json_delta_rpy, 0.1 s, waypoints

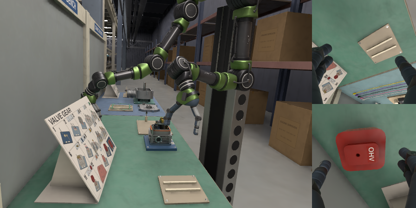R 657 -285 103, 0 -1 -100, -76 66 0, 119, tips 0 -69 145, 12 68 147, -12 68 146. L 396 277 200, 21 4 -98, -49 87 -7, 111, tips 0 65 146, 12 -63 147, -12 -63 147. Base. Camera 852 918 437, -46 -87 -19, -89 45 6

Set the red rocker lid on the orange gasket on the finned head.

{"right": {"position": {"x": 2.0, "y": -5.1, "z": -35.3}, "rotation": {"roll": 0.0, "pitch": 0.0, "yaw": -0.3}, "thumb": {"thumb_x": 0.0, "thumb_y": 0.1, "thumb_z": 0.3}, "index": {"index_x": 0.0, "index_y": 0.4, "index_z": -0.1}, "middle": {"middle_x": 0.0, "middle_y": -0.5, "middle_z": 0.0}}, "left": {"position": {"x": -0.4, "y": -0.2, "z": 0.2}, "rotation": {"roll": 0.1, "pitch": -0.1, "yaw": -0.6}, "thumb": {"thumb_x": 0.0, "thumb_y": -0.5, "thumb_z": 0.0}, "index": {"index_x": 0.0, "index_y": 0.6, "index_z": -0.1}, "middle": {"middle_x": 0.0, "middle_y": -0.4, "middle_z": -0.1}}, "base": {"forward": 0.9, "left": -0.3, "turn_left": 0.0}}
